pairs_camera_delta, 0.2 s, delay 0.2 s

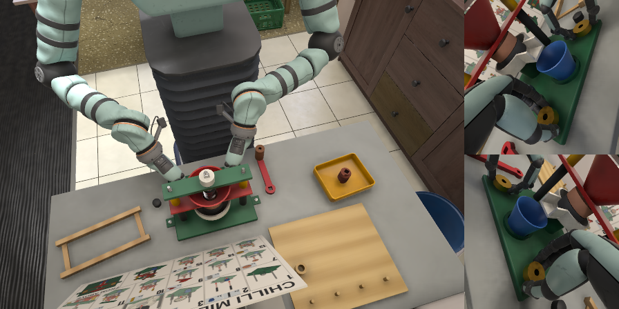R -148 79 789, 2 53 85, 73 57 -37, 25, tips 13 17 105, 18 55 105, 4 53 106. L 5 41 807, 3 53 85, 29 -82 50, 23, tips 13 -20 105, 18 -56 105, 3 -56 105. Base. Camera 734, -3 -53 -85

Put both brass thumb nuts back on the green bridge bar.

R: position x=+0 y=-5 z=-8 rotation rx=+0.0 ry=-0.5 rz=-0.9 grip=-18 thumb thumb_x=+0 thumb_y=+13 thumb_z=-2 index index_x=+0 index_y=-7 index_z=-2 middle middle_x=+0 middle_y=-2 middle_z=-1 | L: position x=-1 y=-5 z=-8 rotation rx=+0.0 ry=-0.5 rz=-0.9 grip=-16 thumb thumb_x=+1 thumb_y=-12 thumb_z=-3 index index_x=+0 index_y=+7 index_z=-2 middle middle_x=+0 middle_y=+2 middle_z=-2 | base forward=+0 left=+0 turn_left=+0.0
